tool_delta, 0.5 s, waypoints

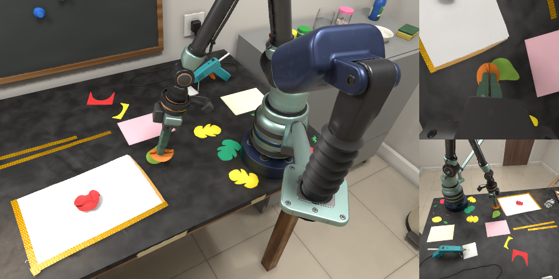R -84 617 594, -23 97 -4, -15 0 99, 1. Camera 675, 5 69 72, 100 -7 0

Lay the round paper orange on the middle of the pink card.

R529616513488523535499
